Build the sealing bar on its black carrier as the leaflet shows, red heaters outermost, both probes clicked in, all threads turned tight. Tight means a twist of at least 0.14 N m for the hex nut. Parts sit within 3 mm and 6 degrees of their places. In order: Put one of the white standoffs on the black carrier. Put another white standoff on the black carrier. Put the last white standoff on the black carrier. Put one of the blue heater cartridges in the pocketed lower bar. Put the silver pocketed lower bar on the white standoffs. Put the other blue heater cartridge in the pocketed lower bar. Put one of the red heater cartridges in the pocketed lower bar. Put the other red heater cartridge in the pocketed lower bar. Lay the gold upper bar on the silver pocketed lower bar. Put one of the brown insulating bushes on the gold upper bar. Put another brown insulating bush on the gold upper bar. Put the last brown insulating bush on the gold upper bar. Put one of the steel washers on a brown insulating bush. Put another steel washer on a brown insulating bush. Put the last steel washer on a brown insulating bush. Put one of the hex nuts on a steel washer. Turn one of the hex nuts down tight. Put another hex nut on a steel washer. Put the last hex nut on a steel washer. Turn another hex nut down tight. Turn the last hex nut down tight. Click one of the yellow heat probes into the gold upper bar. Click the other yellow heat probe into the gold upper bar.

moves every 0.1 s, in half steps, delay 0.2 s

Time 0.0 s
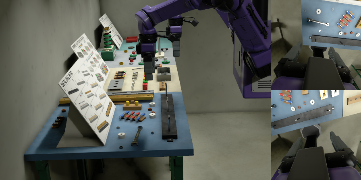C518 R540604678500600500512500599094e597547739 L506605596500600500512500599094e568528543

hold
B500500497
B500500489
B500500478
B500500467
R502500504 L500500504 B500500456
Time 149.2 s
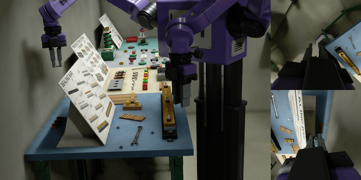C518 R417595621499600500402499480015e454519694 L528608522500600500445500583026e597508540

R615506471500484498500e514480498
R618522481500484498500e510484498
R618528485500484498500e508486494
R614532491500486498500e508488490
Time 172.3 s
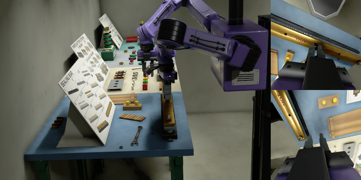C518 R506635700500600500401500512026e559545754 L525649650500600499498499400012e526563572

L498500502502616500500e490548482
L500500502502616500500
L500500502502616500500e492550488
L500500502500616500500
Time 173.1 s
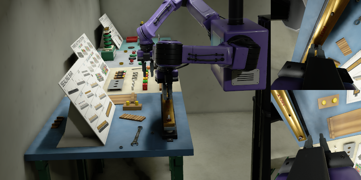C518 R506635699500600500401500512026e559544754 L525649649499600500401499489012e523578567

hold
hold
L500498502502500500510
L500498502502500500508
hold
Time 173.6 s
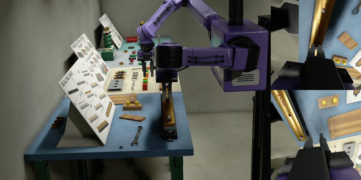C518 R506635699500600500401500512026e560545754 L525649649499600500400499504012e523580567

hold
L500502500500474498500
L500500500500432498500e500482504
L500500500500398500500
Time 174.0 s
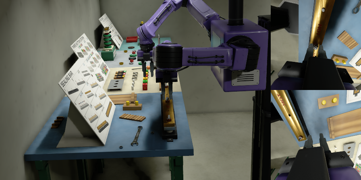C518 R506635700500600500401500512026e560545754 L525648650499600500400499504020e523580567

L502500500500382500500
L502500500500380500500e506458512
L500498500500380500500
L500498500500380500500
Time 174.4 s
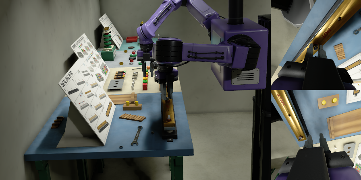C518 R506635700500600500401500512026e559544754 L525649650500600500414500449020e523574568

L500500498500378500500e510454516
L500500500500378500500
L500500500500380500500e512458518
L500498500500380500500
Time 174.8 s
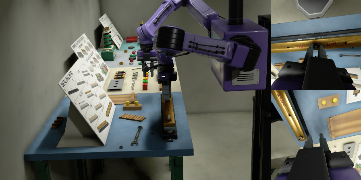C518 R506635700500600500401500512026e559544754 L525649650500600500487500401020e526563571

L502500498500380498500e519452522
L500500500500380500500e519454524
L500500500500380500500
L500498500500380500500
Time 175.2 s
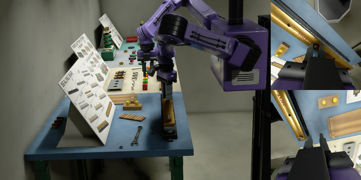C518 R506635700500600500401500512026e559544754 L525649650500600500562500422020e529554576

L500498500500378500500e527452531
L500498500500378500500
L500500500500380498500
L500500500500380498500
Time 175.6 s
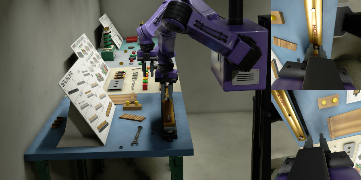C518 R506635700500600500401500512026e559544754 L525649650500600500600500491020e534545582

L500500500500380500500e537458541
L500498500500380500500
L502500498500380500500
L500500498500380500500
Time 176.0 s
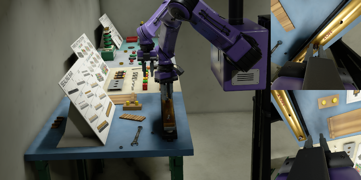C518 R506635700500600500401500512026e559544754 L525649650500600500575500566020e541537590

L500500500500380500500e545472547
L500498502500380500500
L500498500500380500500
L500500500500404500500
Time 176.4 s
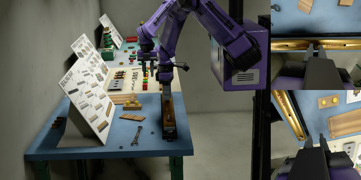C518 R506635700500600500401500512026e559544754 L525649650500600500515500599020e548532598

L500500500500448500500
hold
L500500498500498500500
L500500498
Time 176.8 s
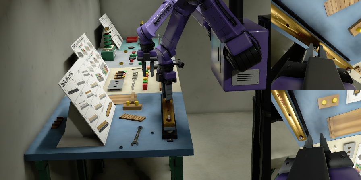C518 R506635700500600500401500512026e559544754 L525649650500600500454500589020e555529606

L500500500500500500488
hold
L500500500
hold
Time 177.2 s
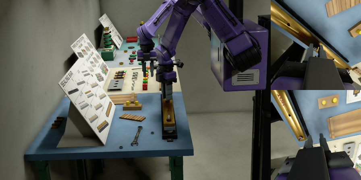C518 R506635700500600500401500512026e559544754 L525649650500600500453500588012e555529606

L500500500500526500500e486504484
L500500500500568500500
L500500500502604500500
L500500500502620498500
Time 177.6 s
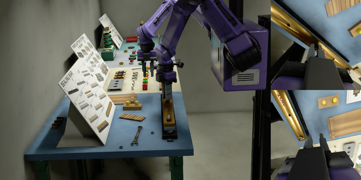C518 R506635700500600500401500512026e559544754 L525649650500600500457500590012e555529605

L500500500500622498500e449528445
L500500500500622500500
L500500500500622500500
L500500500500622500500e453542449
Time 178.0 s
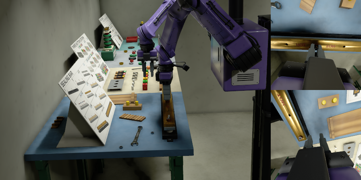C518 R506635700500600500401500512026e559544754 L525649650500600500529500596012e546533596

L500500500500622500500
L500500500500622498500
L500500500500622498500e463550457
L500500500500622500500
